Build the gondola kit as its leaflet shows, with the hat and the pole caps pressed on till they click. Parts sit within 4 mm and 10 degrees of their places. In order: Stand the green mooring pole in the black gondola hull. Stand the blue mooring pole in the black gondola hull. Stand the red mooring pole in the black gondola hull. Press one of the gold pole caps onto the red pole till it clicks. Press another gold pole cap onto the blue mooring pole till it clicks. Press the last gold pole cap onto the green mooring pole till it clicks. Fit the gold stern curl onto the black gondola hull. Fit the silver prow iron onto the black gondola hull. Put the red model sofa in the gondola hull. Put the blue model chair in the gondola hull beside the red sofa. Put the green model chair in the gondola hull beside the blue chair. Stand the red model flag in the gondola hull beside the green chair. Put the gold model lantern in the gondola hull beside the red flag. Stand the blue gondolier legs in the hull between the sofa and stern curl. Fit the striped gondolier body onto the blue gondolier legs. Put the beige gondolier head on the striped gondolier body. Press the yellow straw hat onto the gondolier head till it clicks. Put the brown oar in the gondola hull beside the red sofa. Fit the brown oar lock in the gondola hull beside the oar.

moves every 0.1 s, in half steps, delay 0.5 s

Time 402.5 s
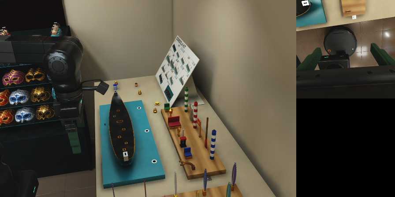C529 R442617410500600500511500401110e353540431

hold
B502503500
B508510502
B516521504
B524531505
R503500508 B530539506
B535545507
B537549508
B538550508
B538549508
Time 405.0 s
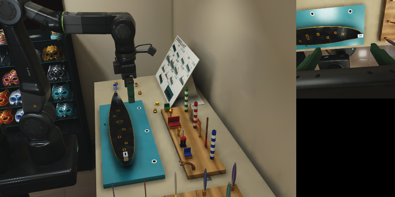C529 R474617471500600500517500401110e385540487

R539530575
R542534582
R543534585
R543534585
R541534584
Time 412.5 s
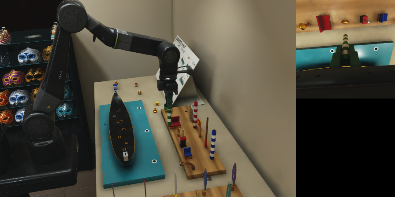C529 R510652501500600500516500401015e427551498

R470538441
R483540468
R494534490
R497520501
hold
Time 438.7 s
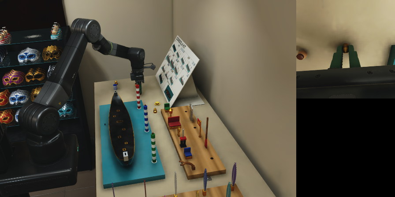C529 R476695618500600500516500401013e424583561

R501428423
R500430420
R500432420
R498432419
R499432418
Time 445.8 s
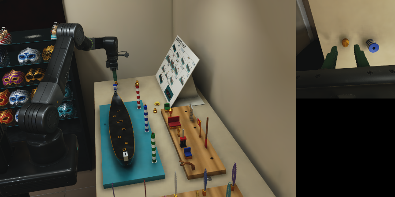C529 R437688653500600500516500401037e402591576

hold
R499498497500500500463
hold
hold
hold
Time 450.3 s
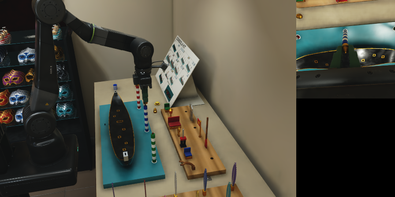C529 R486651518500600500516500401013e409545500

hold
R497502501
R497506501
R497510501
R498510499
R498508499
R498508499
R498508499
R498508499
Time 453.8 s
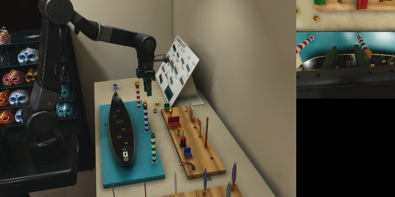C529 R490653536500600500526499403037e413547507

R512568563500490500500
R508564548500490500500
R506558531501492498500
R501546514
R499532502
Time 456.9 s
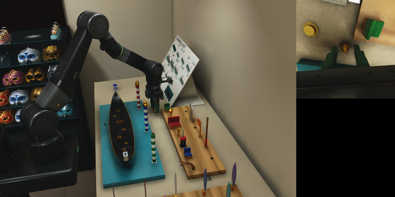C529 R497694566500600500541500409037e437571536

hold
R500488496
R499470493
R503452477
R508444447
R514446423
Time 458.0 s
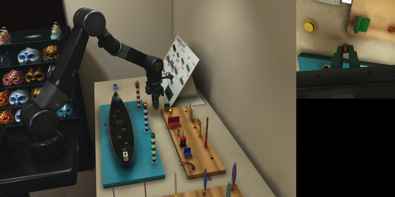C529 R498686561500600500541500409012e435566531

R507460402
R502460403
R498460403
R493460403
R489460403
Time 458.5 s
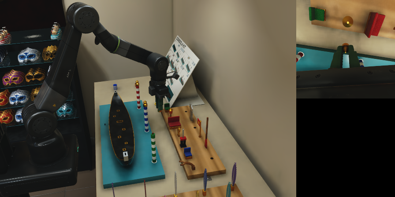C529 R502674535500600500542500409012e432558515

R486460404
R481460404
R476460405
R473460406
R475462407
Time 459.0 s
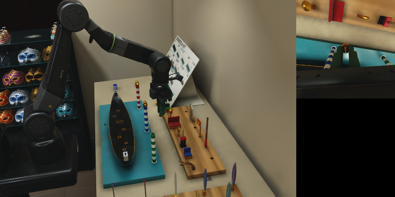C529 R503663509500600501542501409012e427552502

R477468412
R478478422
R484496446
R491514475
R498520495
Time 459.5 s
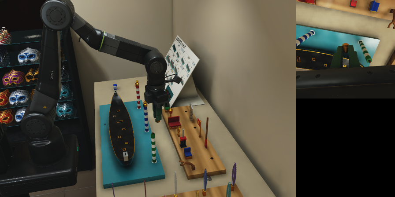C529 R497653483500600501542501409012e418547491

R499512502
hold
R497498501
hold
hold
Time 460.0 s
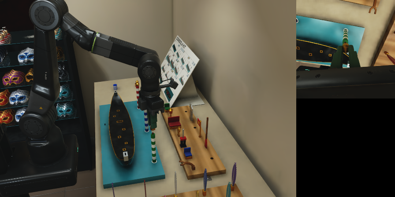C529 R493650466500600501542500409012e414546486

hold
R498500504
hold
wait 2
R497502501
R497506501
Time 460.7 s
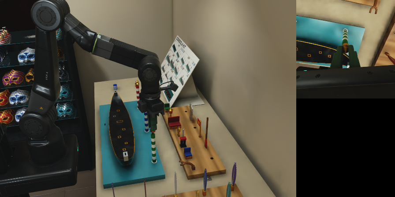C529 R493651466500600500541500409012e415546486

R497508501
R500508500
R500510500
R497510501
R497508501
R497508501
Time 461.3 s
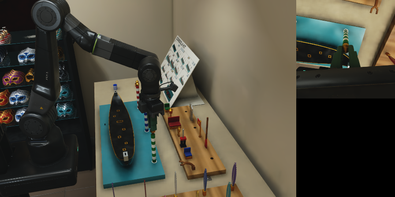C529 R493652466500600500542500409012e415546486

R497508501
R497512501
R497514501
hold
hold
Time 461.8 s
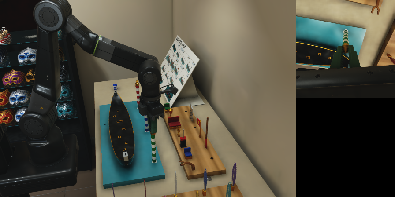C529 R493655466500600500542500409012e417547486

R497506501
R497500501499500502521
hold
R497498501
hold
hold
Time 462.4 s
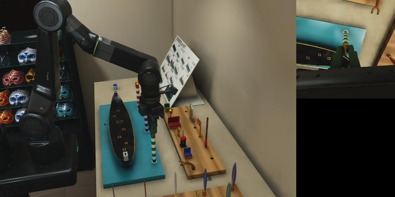C529 R493655466501600500542500409012e417547486

hold
R498496499
R498480499
R501462503501496498500
R513464523501480498500
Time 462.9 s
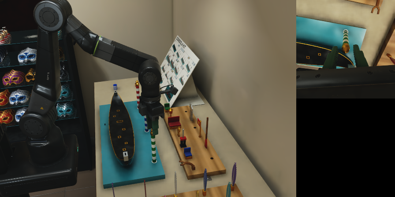C529 R493655466500600500542500409034e417547486

R527480542500460500495
R539508558499448502500
R546530566500442500500
R547542569500438500500
R545544568501438498500
R546544566501438498500
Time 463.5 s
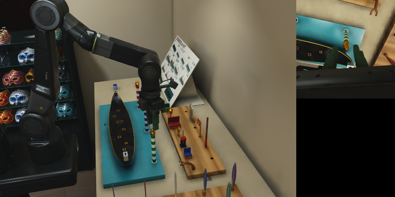C529 R494649468501600500547500412033e415546486

R546544566500440500500
R544544567500440500500
R543546564503440499500
R538546557503444499500
R530544546501452498500
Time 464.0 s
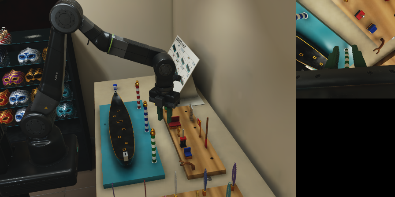C529 R506657485500600500586500449028e427551493

R516538525501470498500
R505530507
R498516499500498500500
R498504499
hold
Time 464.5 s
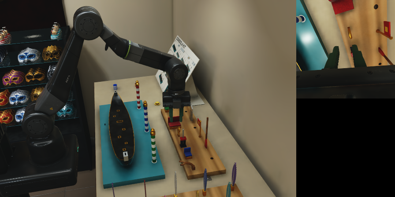C529 R519669502499600500600501503028e441560501

hold
R496520498
R496540498
R498546499
R500536500
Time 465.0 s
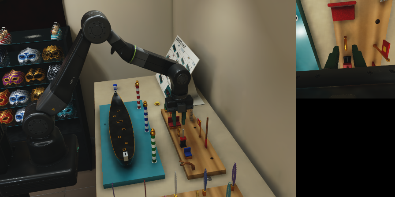C529 R521676506499600500599501517028e446564504

R498520499
R498506499
hold
R498498499500500500472
hold
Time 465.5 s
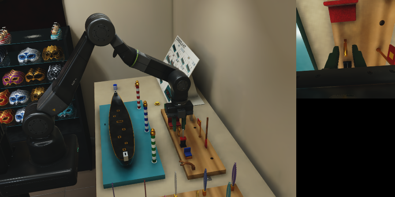C529 R521684506499600500599501517028e449567504

hold
hold
hold
hold
R497496501
R497480501
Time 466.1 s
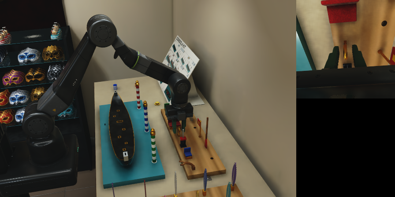C529 R521686505499600500599501517023e450568505

R497460501
R494442503
R485434510
R463434530
R443442551
R427456563
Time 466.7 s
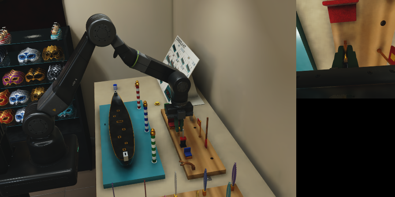C529 R521683506499600500599501517007e450567504

R422470569
R420478573
R420482573
R419482570
R419480570
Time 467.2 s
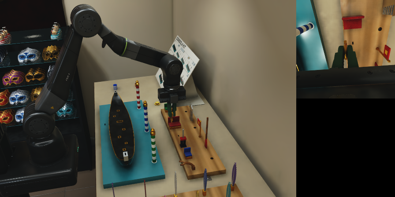C529 R512667514500600500599500517007e437558505

R419480570
R419482570
R419482570
R419480570
R419480570
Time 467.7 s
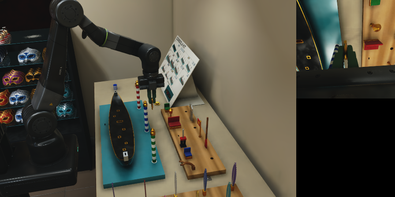C529 R491662534500600500599500517007e421551510

R419480570
R419482570
R422484569
R430492562
R441500550
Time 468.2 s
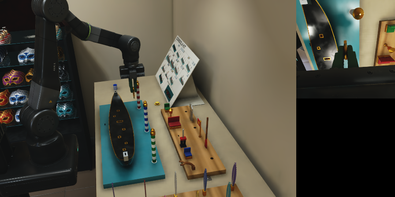C529 R470657553500600500599500517007e406546512

R466514529
R488524509
R500518500
hold
R499498497501500498500
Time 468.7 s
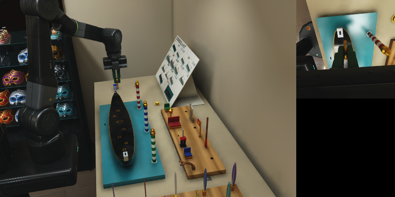C529 R449654572500600500599500517007e397545514

hold
hold
hold
hold
R500498496
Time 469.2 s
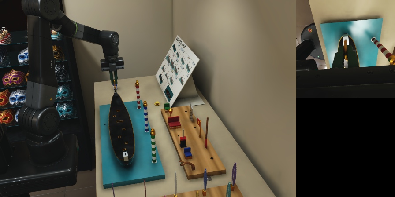C529 R447657575500600500599500517007e397546517

R501500494
hold
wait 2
R500500500
R500504500
R501508498
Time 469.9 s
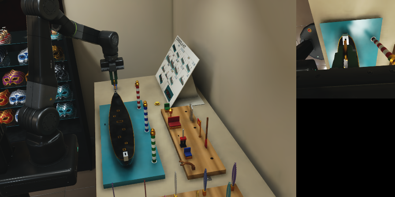C529 R447657574500600500599500517007e397546517

R499510497
R499510497
R499508497
R499508497
R499508497
R499508497
R499510497
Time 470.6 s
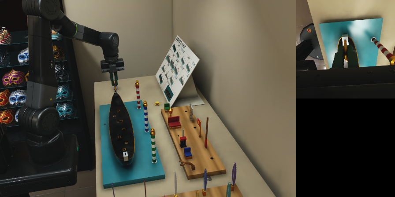C529 R447659574500600500599500517007e397546518

hold
R501502498
hold
hold
R499500497
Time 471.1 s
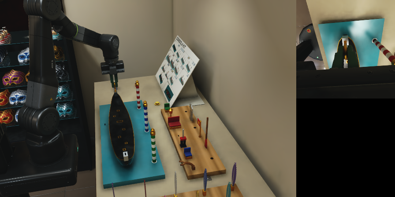C529 R447662574500600500599500517007e398547519

R499500497500500500517
hold
hold
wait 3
R499486497
R499466497
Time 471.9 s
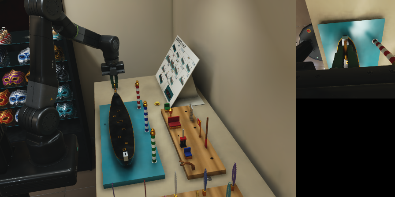C529 R447662574500600500599500517007e398547520

R501448498
R504438497
R522438489
R554444477
R582464465
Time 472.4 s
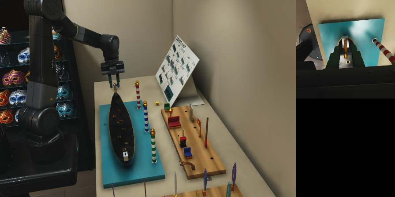C529 R447661574500600500599500517024e398547519

R597492459
R600510458
R600516458
R601516457
R601518457
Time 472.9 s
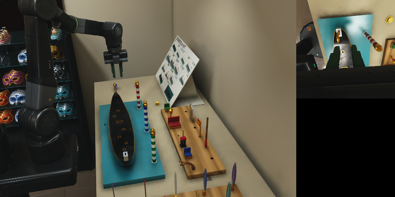C529 R455645571500600500599500517024e396544513

R600518458
R600516458
R598516457
R598516457
R600516458
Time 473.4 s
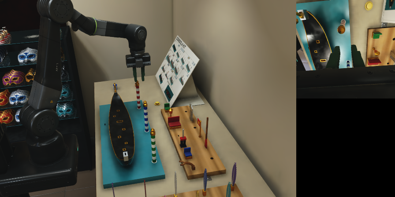C529 R482648560499600500599500517024e410548516

R600516458
R598518457
R596522456
R586530462
R568542471
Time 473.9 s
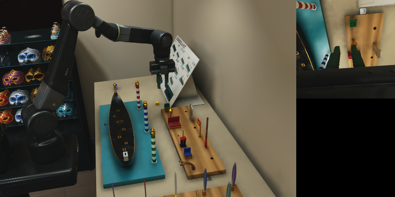C529 R509653549499600500599501517024e428557518

R544544481
R518538492
R502526496
hold
hold
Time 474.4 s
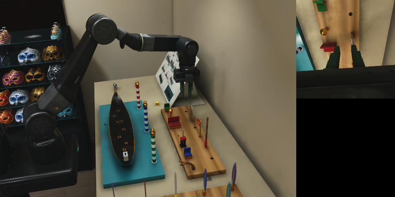C529 R535661538499600500599501517024e448570518

hold
hold
hold
R497498501
hold
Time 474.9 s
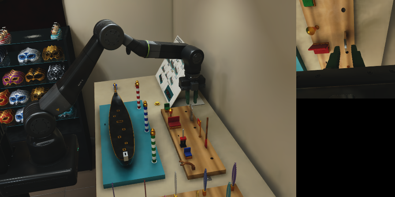C529 R539668536500600500599500517024e454576518

R496498500
hold
R498498499
R498502499
R499522497
R499542497
R499548497
R499540497
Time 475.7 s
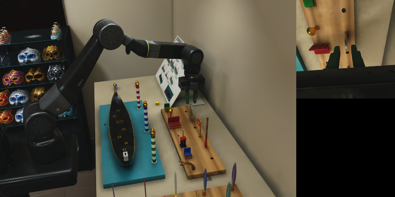C529 R539668536500600500599500517024e454576518

R497522496
hold
hold
R498498499500500500476
hold
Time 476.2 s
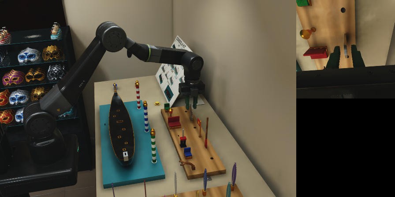C529 R539677536500600500599500517024e456578519

hold
hold
hold
hold
R498494499
R498478499
